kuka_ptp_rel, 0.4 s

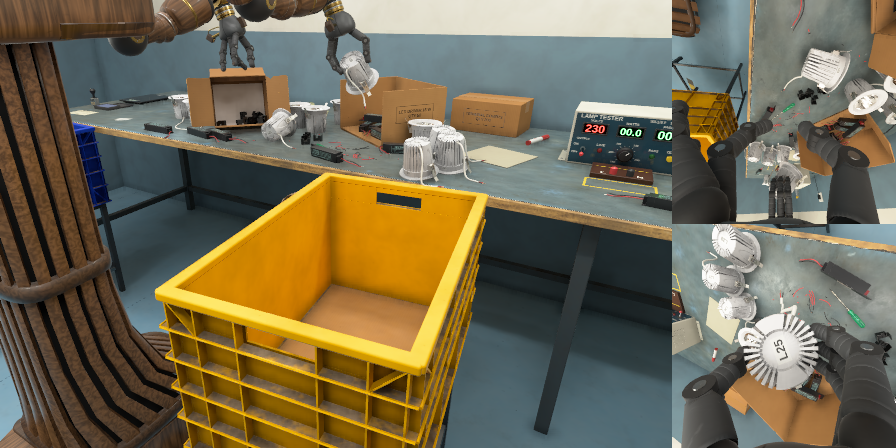R joints 57 -5 46 -25 -98 -107, 751 -263 1041, 10 -36 -93, -26 89 -37, 72, tips 0 -47 145, 23 36 147, 0 43 147, -23 41 146. L joints 40 -9 76 14 -107 -160, 671 82 1031, 12 -36 -93, 98 18 6, 29, tips 0 26 144, 23 -101 130, 0 -21 145, -23 -101 130. Torso joints 862. Camera -514 -956 1172, 78 47 -42, 51 -86 0

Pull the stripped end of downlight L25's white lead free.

R: PTP_REL {A1 4.41, A2 -3.05, A3 -2.49, A4 8.53, A5 -3.15, A6 29.51}
R: GRIP(57.3)
L: GRIP(19.8)
L: SET_thumb({thumb_x 0.0, thumb_y -2.8, thumb_z 1.0})
L: SET_index({index_x 0.0, index_y -1.2, index_z 0.4})
L: SET_middle({middle_x 0.0, middle_y 2.4, middle_z 0.9})
L: SET_ring({ring_x 0.0, ring_y -1.2, ring_z 0.4})
